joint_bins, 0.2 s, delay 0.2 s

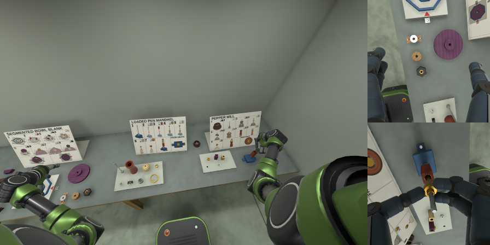R joints 45 24 62 24 -60 135, 502 -600 162, -9 1 -100, -99 13 9, 10, tips 0 -14 128, 12 14 131, -12 12 131. L joints 56 15 89 36 -70 101, 449 677 269, 16 34 -93, 97 -23 8, 126, tips 0 75 145, 12 -74 147, -12 -74 147. Torso joints 836. Base. Camera 109 -11 1037, 63 -9 -77, -15 -99 0

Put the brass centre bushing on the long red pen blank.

128 129 123 129 131 126 0 128 128 128 128 128 128 128 128 128 128 128 128 128 128 128 255 128 128 128 128 128 128 128 128 128 128 128 128 128
